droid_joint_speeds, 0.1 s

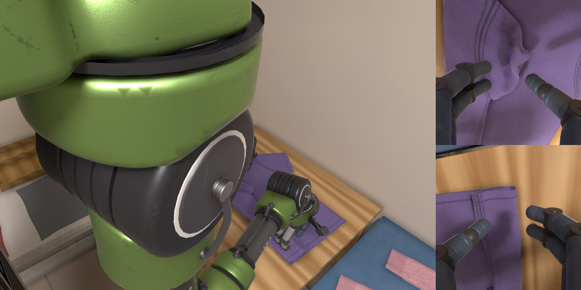R joints -13 -2 103 -13 -63 -160, 513 -141 86, 0 0 -100, -100 8 0, 40, tips 0 -29 145, 12 28 147, -12 28 147. L joints -11 9 86 -15 -50 -159, 604 143 64, 10 1 -99, 99 8 10, 37, tips 0 28 146, 12 -27 147, -12 -26 147. Torso joints 716. Base. Camera -9 -394 819, 53 57 -63, 76 -65 5

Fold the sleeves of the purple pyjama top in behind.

[0.00, 0.00, 0.00, 0.00, 0.00, 0.00, 0.68, 0.000, 0.000, 0.000, 0.000, 0.000, 0.000, 0.000, 0.000, 0.000, 0.02, 0.12, -0.21, 0.01, 0.04, -0.01, 0.71, 0.000, 0.000, 0.000, 0.000, 0.000, 0.000, 0.000, 0.000, 0.000, 0.000, 0.000, 0.000, 0.00]
